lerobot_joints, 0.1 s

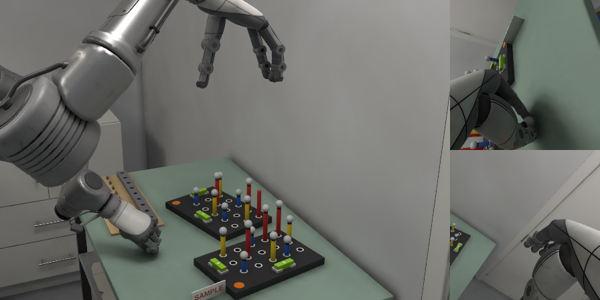R joints 65 91 -20 93 -91 96 -159, 538 -427 564, 0 0 -100, 100 0 0, 104, tips 9 -10 133, 25 112 135, 7 113 135, -11 113 131. L joints 56 33 -106 116 -7 -75 59, 503 19 16, 46 31 -83, -56 83 0, 5, tips 16 -35 134, 17 -64 136, 7 -48 72, -11 -44 63. Torso joints 832. Base. Camera 148 -1282 792, 37 86 -36, 92 -40 0
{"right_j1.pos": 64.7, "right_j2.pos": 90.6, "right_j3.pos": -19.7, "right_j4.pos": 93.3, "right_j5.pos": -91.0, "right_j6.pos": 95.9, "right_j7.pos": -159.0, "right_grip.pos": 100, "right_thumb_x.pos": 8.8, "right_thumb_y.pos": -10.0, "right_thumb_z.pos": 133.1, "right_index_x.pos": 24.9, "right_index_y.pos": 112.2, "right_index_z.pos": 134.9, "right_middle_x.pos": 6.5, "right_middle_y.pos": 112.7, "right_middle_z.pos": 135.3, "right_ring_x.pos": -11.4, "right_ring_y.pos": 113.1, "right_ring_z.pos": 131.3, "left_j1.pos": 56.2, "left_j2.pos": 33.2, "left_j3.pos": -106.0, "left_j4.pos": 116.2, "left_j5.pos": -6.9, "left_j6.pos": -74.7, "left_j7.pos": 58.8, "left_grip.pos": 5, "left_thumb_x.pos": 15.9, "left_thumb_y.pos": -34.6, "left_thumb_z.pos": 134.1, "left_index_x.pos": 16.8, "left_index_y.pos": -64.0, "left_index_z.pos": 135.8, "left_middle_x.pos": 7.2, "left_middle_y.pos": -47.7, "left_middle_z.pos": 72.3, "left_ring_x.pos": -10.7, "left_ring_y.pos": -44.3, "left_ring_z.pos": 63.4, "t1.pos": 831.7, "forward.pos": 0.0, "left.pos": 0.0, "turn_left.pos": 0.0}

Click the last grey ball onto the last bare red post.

{"right_j1.pos": 64.6, "right_j2.pos": 90.6, "right_j3.pos": -19.7, "right_j4.pos": 93.3, "right_j5.pos": -90.9, "right_j6.pos": 95.9, "right_j7.pos": -159.0, "right_grip.pos": 100, "right_thumb_x.pos": 8.8, "right_thumb_y.pos": -9.9, "right_thumb_z.pos": 133.1, "right_index_x.pos": 24.9, "right_index_y.pos": 112.2, "right_index_z.pos": 134.9, "right_middle_x.pos": 6.5, "right_middle_y.pos": 112.7, "right_middle_z.pos": 135.4, "right_ring_x.pos": -11.4, "right_ring_y.pos": 113.1, "right_ring_z.pos": 131.4, "left_j1.pos": 56.8, "left_j2.pos": 37.4, "left_j3.pos": -102.7, "left_j4.pos": 117.2, "left_j5.pos": -0.1, "left_j6.pos": -64.4, "left_j7.pos": 60.0, "left_grip.pos": 0, "left_thumb_x.pos": 16.9, "left_thumb_y.pos": -44.7, "left_thumb_z.pos": 131.1, "left_index_x.pos": 17.9, "left_index_y.pos": -55.9, "left_index_z.pos": 133.5, "left_middle_x.pos": 7.2, "left_middle_y.pos": -47.7, "left_middle_z.pos": 69.3, "left_ring_x.pos": -10.7, "left_ring_y.pos": -44.8, "left_ring_z.pos": 62.3, "t1.pos": 832.0, "forward.pos": 0.1, "left.pos": -0.2, "turn_left.pos": 0.0}
